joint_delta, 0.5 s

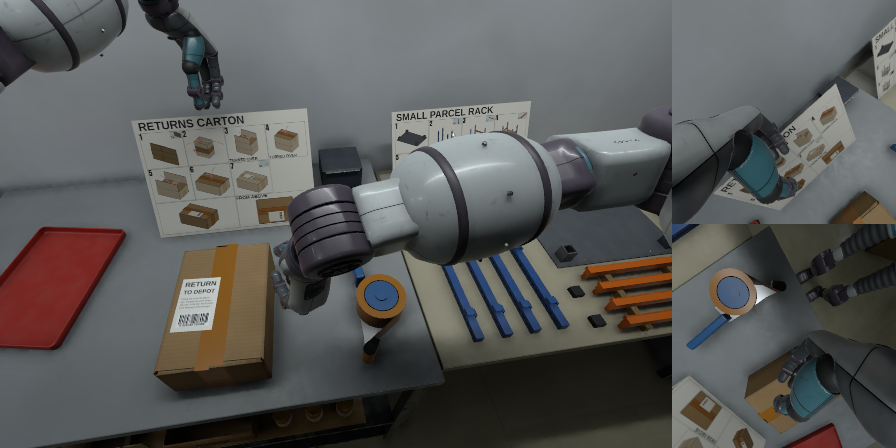R joints 97 38 -96 135 53 -72 -99, 522 37 267, 76 43 -49, -52 -5 -85, 22, tips 21 37 153, 30 79 155, 6 79 155. L joints 105 28 -75 60 81 -89 20, 875 178 400, -46 2 -89, -87 20 45, 41, tips 22 -27 154, 30 -89 155, 6 -89 155. Torso joints 508. Base. Head -8 49. Camera 174 -11 756, 66 -9 -75, -13 -99 0

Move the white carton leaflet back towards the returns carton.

R501499500501501500500499t500500500i500500500m500500500 L516368476245458508488501t500500500i500500500 B500500500
